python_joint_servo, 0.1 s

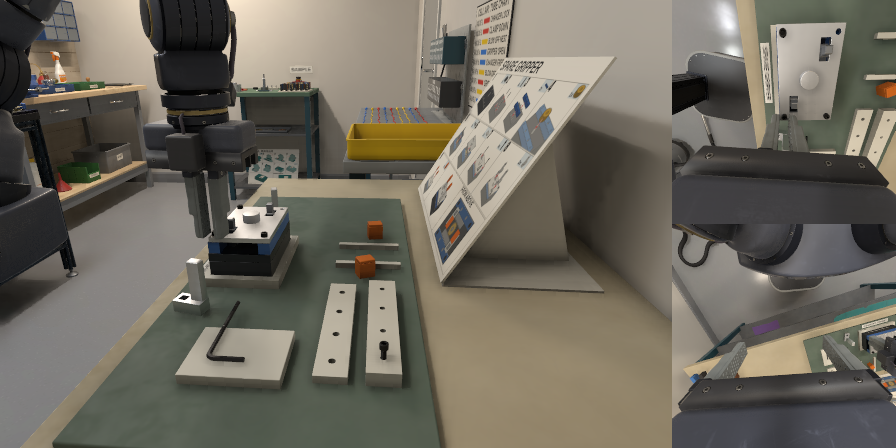R joints -48 -4 -9 113 -16 84 43, 273 -121 320, 0 0 -100, 0 100 0, 110. L joints 14 31 21 116 -45 46 -44, 406 196 84, 0 0 -100, 99 12 0, 12. Torso joints 535. Base. Camera 693 -208 266, -29 89 -36, 95 31 -1
right.servo_j([-0.839, -0.065, -0.153, 1.976, -0.280, 1.464, 0.751])
right.gripper.move(0.110)
left.servo_j([0.239, 0.548, 0.364, 2.017, -0.782, 0.808, -0.763])
left.gripper.move(0.012)
torso.move(0.535)
base.move(0.000, 0.000, 0.000)

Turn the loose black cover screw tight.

right.servo_j([-0.839, -0.065, -0.153, 1.977, -0.280, 1.463, 0.750])
left.servo_j([0.170, 0.541, 0.274, 2.006, -0.727, 0.781, -0.300])
